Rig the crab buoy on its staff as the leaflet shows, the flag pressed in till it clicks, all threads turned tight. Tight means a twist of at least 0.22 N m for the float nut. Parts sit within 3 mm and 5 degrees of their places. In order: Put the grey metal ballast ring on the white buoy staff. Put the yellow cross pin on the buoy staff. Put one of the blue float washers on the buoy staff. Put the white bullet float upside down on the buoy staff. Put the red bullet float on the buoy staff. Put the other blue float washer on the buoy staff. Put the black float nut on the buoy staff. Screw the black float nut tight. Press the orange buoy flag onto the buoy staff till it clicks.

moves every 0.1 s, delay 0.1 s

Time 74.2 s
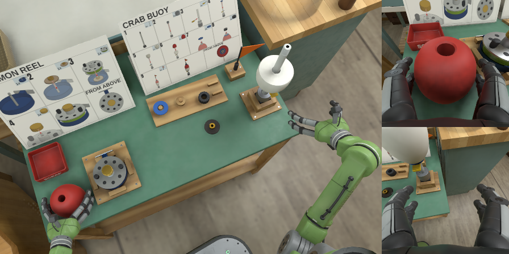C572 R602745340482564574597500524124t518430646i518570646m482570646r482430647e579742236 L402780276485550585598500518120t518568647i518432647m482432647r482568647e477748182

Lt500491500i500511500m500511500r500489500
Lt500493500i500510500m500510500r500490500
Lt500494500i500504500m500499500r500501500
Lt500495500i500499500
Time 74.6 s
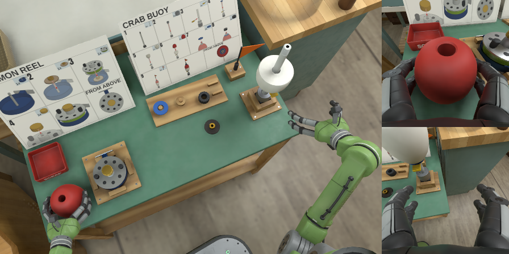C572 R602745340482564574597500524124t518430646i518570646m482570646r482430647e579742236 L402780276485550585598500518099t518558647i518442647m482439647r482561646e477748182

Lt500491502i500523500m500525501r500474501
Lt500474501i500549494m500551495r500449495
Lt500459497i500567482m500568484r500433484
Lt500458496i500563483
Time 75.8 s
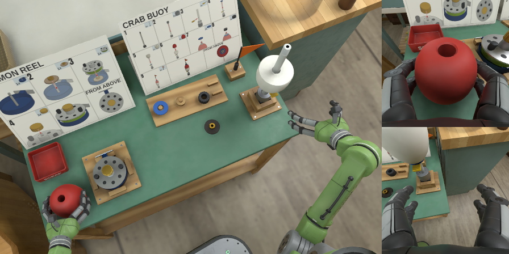C572 R602745340482564574597500524124t518430646i518570646m482570646r482430647e579742236 L402775276485550585598500518094t518556648i518446647m482442647r482559647e478747182

L511455500500503500500t500470499i500549492m500551493r500447492e499496501
L517451502500504500500i500548492e499496502
L522448503501505500500t500471499m500550493e498494502
L525447504501506500500t500470499i500549492m500551493e497492503
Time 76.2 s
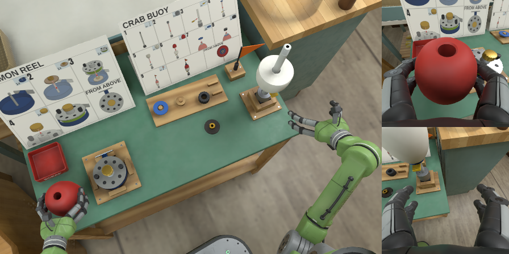C572 R602745340482564574597500524124t518430646i518570646m482570646r482430647e579742236 L409754277489550586599500513094t519556648i518446647m482442647r482559647e478745182

L528450506500506500500
L531451508500506500500t499469499i500550491m500553493r500445492
L534453510500506499500
L537456511500506499500
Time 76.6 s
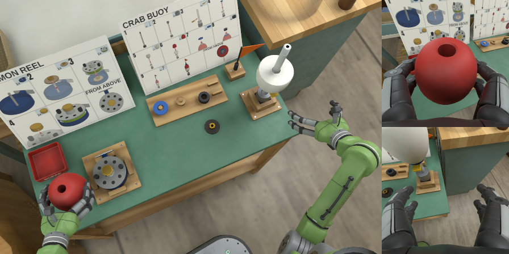C572 R602745340482564574597500524124t518430646i518570646m482570646r482430647e579742236 L422734280495550586600500506094t518556648i518446647m482442647r482559647e477741184

L541460514500506500500
L544465516501505500500t500468499i500551491m500554492r500444491
L546469517501505499500
L547473518500505499500
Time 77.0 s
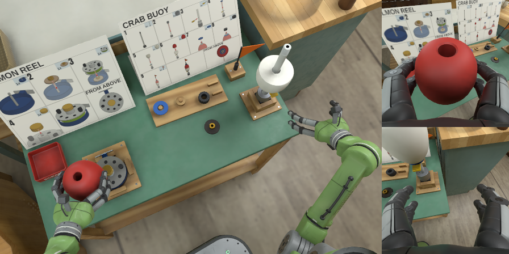C572 R602745340482564574597500524124t518430646i518570646m482570646r482430647e579742236 L437721286500550587600500500094t518556648i518446647m482442647r482559647e477737187

L548478520500505500500
L550483522501505500500
L551488523501505500500e505498513
L551491523500504500500e505499514
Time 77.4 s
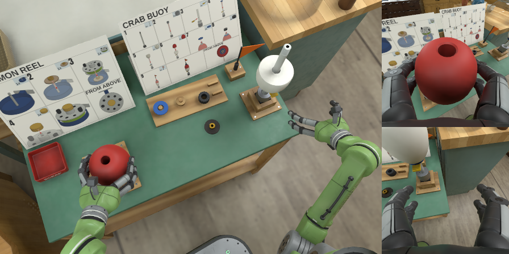C572 R602745340482564574597500524124t518430646i518570646m482570646r482430647e579742236 L460712296506550586600500493094t519556648i518446647m482442647r482559647e479735192

L551495523500504499500e507499515
L551498524501504499500e509498514
L551501524501504500500e510499515
L551502524501503500500e511498517
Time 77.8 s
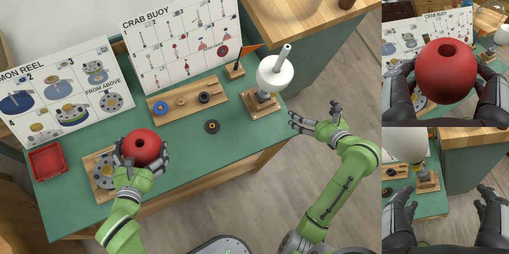C572 R602745340482564574597500524124t518430646i518570646m482570646r482430647e579742236 L478712305510550586599500488094t519556648i518446647m482442647r482559647e483734198

L550501524500503500500e512497518
L550500525500504500500e513496521
Re500500500 L550499525501504499500e514495523
L550499524501504499500
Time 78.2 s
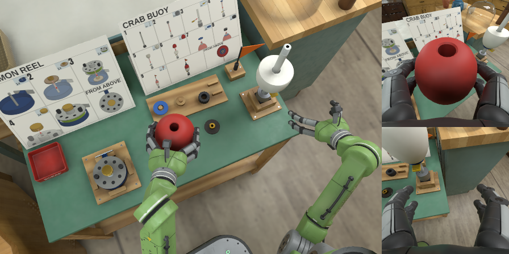C572 R602745340482564574597500524124t518430646i518570646m482570646r482430647e579743236 L502712317514550585599500483094t519556648i518446647m482442647r482559647e488732207

L550496524501505500500
L550495523500505500500
L550493523500505500500
L550492523501506500500
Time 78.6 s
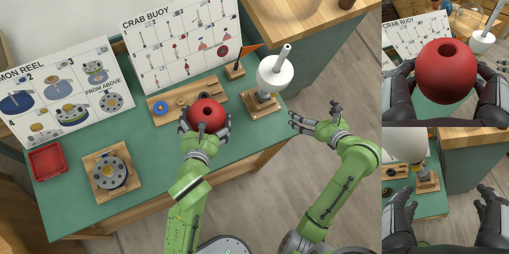C572 R602745340482564574597500524124t518430646i518570646m482570646r482430647e579742236 L523711327520551584597500477094t519556648i518446647m482442647r482559647e496727217

L549490523501507499500
L549487523501507499500
L549484522501507500500
L548481521500508500500
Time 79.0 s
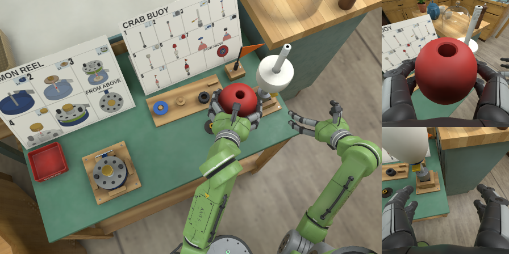C572 R602746340482564574597500524124t518430646i518570646m482570646r482430647e579742236 L545706337527550582595500468094t519556648i518446647m482442647r482559647e505719227

L542480519500507500500
L534481515501507499500
L522487509501505499500
L509492503
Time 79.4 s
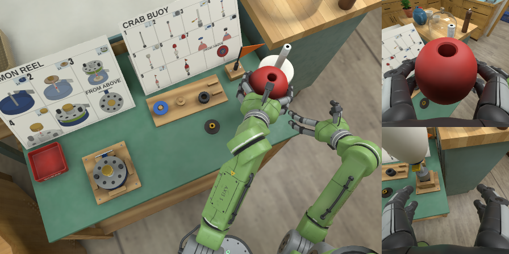C572 R602746341482564574597500524124t518430646i518570646m482570646r482430647e579742236 L559700344534550579592500461094t519556648i518446647m482442647r482559647e511709234

L500497500
hold
hold
hold
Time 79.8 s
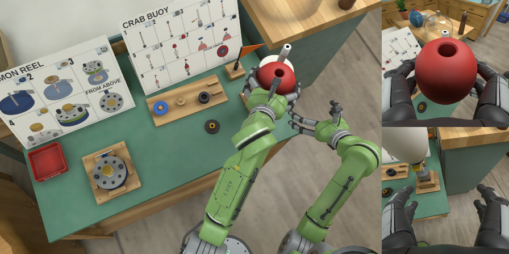C572 R602745340482564574597500524124t518430646i518570646m482570646r482430647e579742236 L560699344535550579592499460094t519556648i518446647m482442647r482559647e512709235

hold
L498499499
hold
L498498498
hold
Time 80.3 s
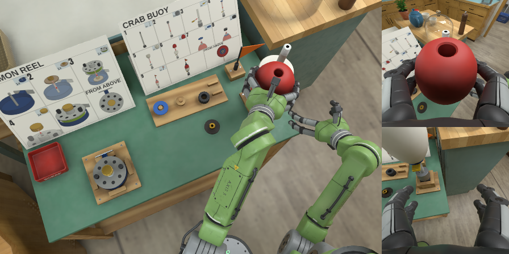C572 R602745340482564574597500524124t518430646i518570646m482570646r482430647e579742236 L560699345535550579592499460094t519556648i518446647m482442647r482559647e511709235

hold
L501482500
L501466502
Re500499501 L502456504500500500500e507471517
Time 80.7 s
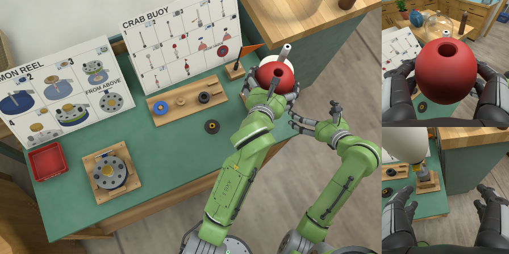C572 R602745340482564574597500524124t518430646i518570646m482570646r482430647e579742236 L560693345535550579591499460094t519556648i518446647m482442647r482559647e512705237

L503460506499500501500
L506469514
L510482522
L512493529
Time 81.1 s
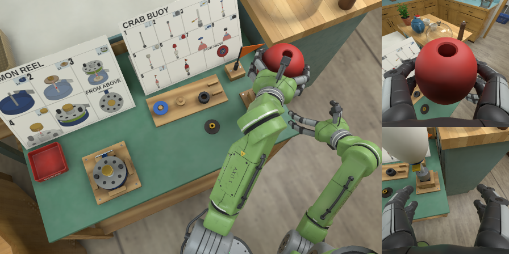C572 R602746340482564574597500524124t518430646i518570646m482570646r482430647e579742236 L563681351535551579591500460094t519556648i518446647m482442647r482559647e515692244

L514498531
L514500532
L513501530
L509504521
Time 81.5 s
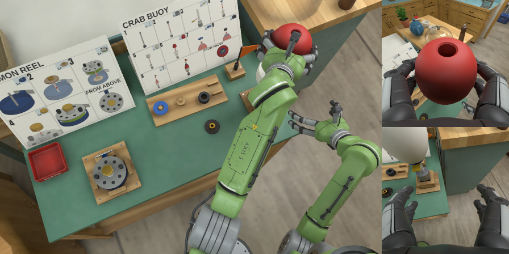C572 R602746341482564574597500524124t518430646i518570646m482570646r482430647e579742236 L569681365535551578591500460094t519556648i518446647m482442647r482559647e518678251

L505508511
L501510503
L500511499
L499512498
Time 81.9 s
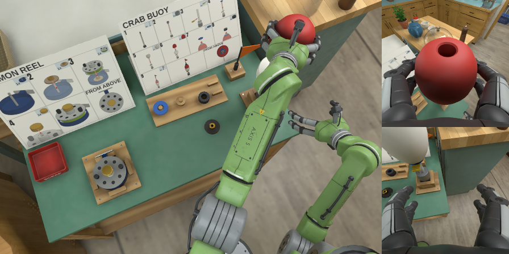C572 R602745340482564574597500524124t518430646i518570646m482570646r482430647e579742236 L570685369535551579591500460094t519556648i518446647m482442647r482559647e519677252

L499515498
L499524498
L499534498
L500541498
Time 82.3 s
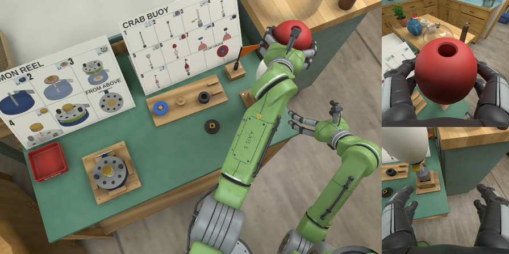C572 R602746340482564574597500524124t518430646i518570646m482570646r482430647e579742236 L570695369535551579592500460094t519556648i518446647m482442647r482559647e518683251

L499543498
L499541497
L499536498
L500528498
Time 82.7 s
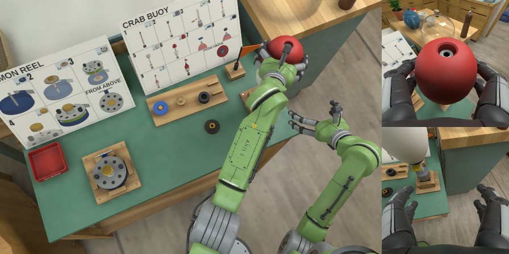C572 R602746340482564574597500524124t518430646i518570646m482570646r482430647e579742236 L570712369535551579592500460094t519556648i518446647m482442647r482559647e518693249

L500519497
L499508497
hold
hold
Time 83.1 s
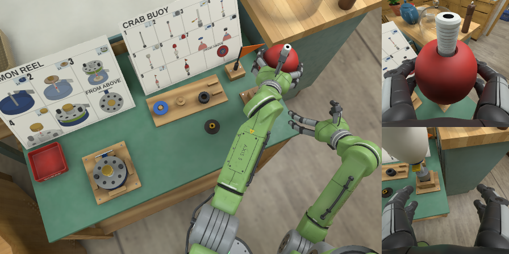C572 R602746340482564574597500524124t518430646i518570646m482570646r482430647e579742236 L570717369535551579591500460094t519556648i518446647m482442647r482559647e517695249

hold
hold
hold
L499498497
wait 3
Lt500484501i500527499m500529500r500470500
Lt501500500i500500501m500500501r500500501
Lt500501500i500499500m500499500r500501500
Lt500501500i500499500m500499500r500501500
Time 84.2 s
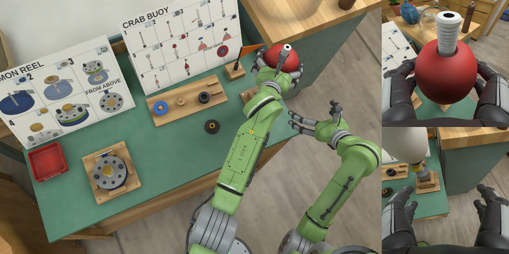C572 R602746340482564574597500524124t518430646i518570646m482570646r482430647e579742236 L570717369535551579591500460100t519559647i518443647m482439647r482562647e517696249

Lt499501500i500499500m500499500r500501500
Lt500502500i500499500m500498500r500502500
Lt500509500i500490500m500491500r500509500
Lt500511500i500487500m500490500r500510500
Lt500508499i500490499m500494500r500506500
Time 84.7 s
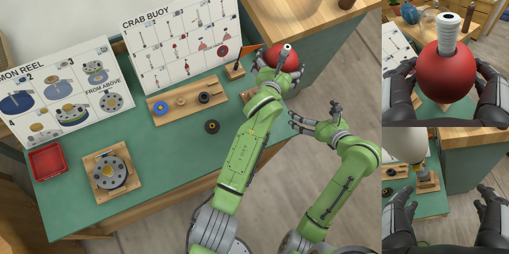C572 R602745340482564574597500524124t518430646i518570646m482570646r482430647e579742236 L570717369535551579591500460121t519569647i518432647m482430647r482571647e517696249

Lr500500499
Lr500498500
hold
L496498490
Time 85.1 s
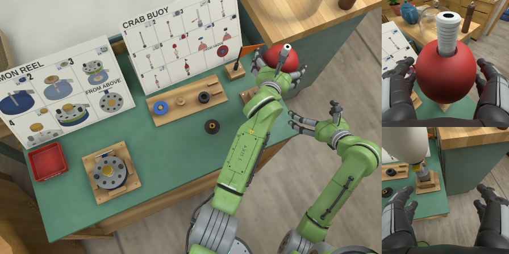C572 R602746340482564574597500524124t518430646i518570646m482570646r482430647e579742236 L570717369535551579591500460124t519570647i518431646m482430647r482570647e517696249

L490498476
L485498464
L482497458
R491501498500499500500 L480496458
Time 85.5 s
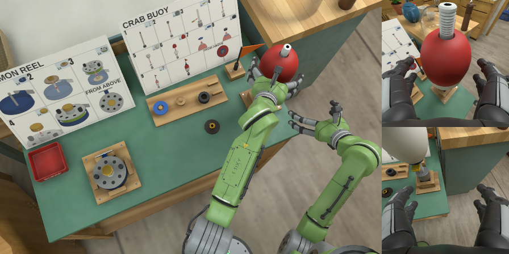C572 R602745340481564574597500524124t518430646i518570646m482570646r482430647e579742236 L565716357535550579591500460124t519570647i518430646m482430647r482570647e513709240

R475508499501497500500 L477497460
R472510500501496500500 L480498469499500500500
R483506499 L489500484
L497500495
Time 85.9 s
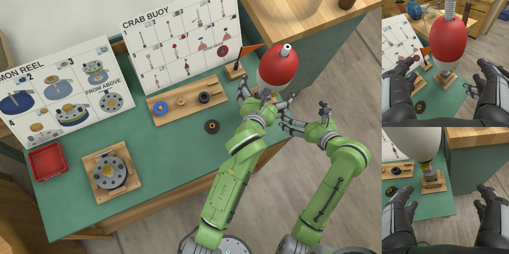C572 R594748340479564574596499528124t518430646i518570646m482570646r482430647e576743233 L558716344535550579592499460124t519570647i518430646m482430647r482570647e509718231

hold
hold
hold
hold
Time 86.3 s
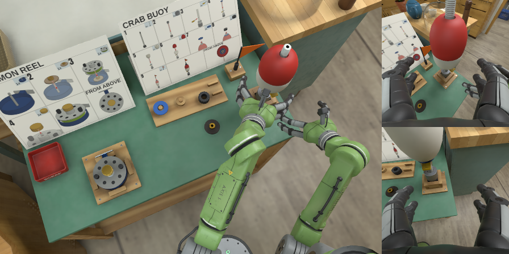C572 R594749341478564574596500528124t518430646i518570646m482570646r482430647e576743233 L558716345535551579592499460124t519570647i518430646m482430647r482570647e509718231

R498498498
R498498498
hold
L500499499
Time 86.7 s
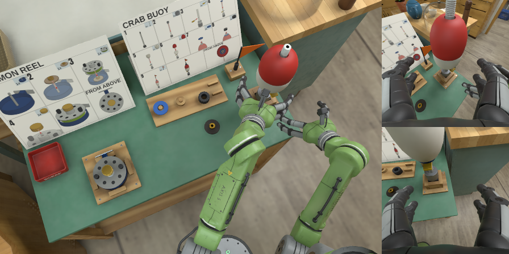C572 R594748340478564574596500528124t518430646i518570646m482570646r482430647e576743233 L558716345535551579592499460124t519570647i518430646m482430647r482570647e509717231

hold
R496500498t500503500i500497500m500497500r500502500 L496499497
R478506498501497501500t500508500i500491500m500491500r500508500 L480500488499499501500
R459512498501495501500t500512500i500488500m500488500r500511500 L462501478
R448515498501493500500t500510500i500488500m500488500r500511500 L451502472498498501500
